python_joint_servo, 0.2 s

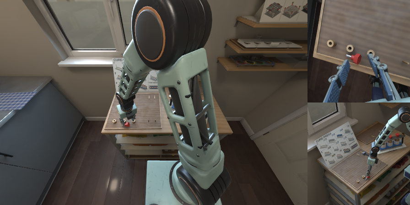R joints -35 26 8 123 -3 19 15, 358 312 955, 12 17 -98, 50 -86 -9, 56. Torso joints 428. Base. Camera -2 136 1561, 65 0 -76, 1 -100 0
arm.servo_j([-0.610, 0.454, 0.141, 2.154, -0.055, 0.333, 0.267])
arm.gripper.move(0.056)
torso.move(0.428)
base.move(0.000, 0.000, 0.000)

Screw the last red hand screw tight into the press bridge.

arm.servo_j([-0.336, 0.448, 0.367, 2.236, -0.059, 0.212, -0.056])
